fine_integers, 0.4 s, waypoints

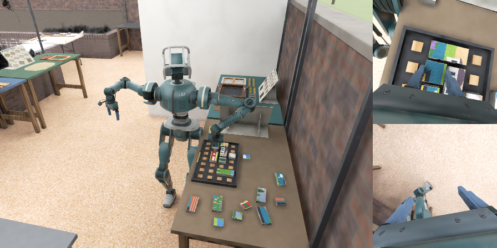R 198 -476 1044, -1 1 -100, -50 -87 0, 110. L 156 329 878, -43 -2 -90, -4 100 0, 49. Base. Camera 1744 532 1983, -83 -23 -50, -26 97 -1
19759,-47594,104387,-30293,8105,168,11000,15603,32917,87783,482,-26991,134,4881,0,0,0

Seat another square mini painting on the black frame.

19745,-47598,104309,-30380,8040,149,11000,16041,32826,86183,477,-26991,133,4096,27,-14,3
